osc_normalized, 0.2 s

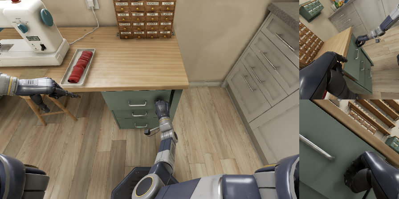R 543 -39 76, 78 14 -61, 61 10 79, 0, tips 13 37 122, 19 47 123, 7 43 68, -10 41 61, -21 40 55. L 391 350 310, 3 -18 -98, -46 87 -17, 71, tips 15 12 123, 15 -106 124, 7 -44 74, -10 -40 66, -21 -39 60. Base. Head 0 55. Camera 103 2 745, 57 0 -82, 0 -100 0

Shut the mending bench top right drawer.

[0.021, -0.004, -0.004, -0.001, 0.005, -0.009, 1.00, 0.000, 0.000, 0.000, 0.000, 0.000, 0.000, 0.000, 0.000, 0.000, 0.000, 0.000, 0.000, 0.000, 0.000, 0.000, 0.000, 0.000, 0.000, 0.000, 0.000, 0.000, -0.49, 0.000, 0.000, 0.000, 0.000, 0.000, 0.000, 0.000, 0.000, 0.000, 0.000, 0.000, 0.000, 0.000, 0.000, 0.000, 0.000, 0.000, 0.000, 0.000, 0.000]
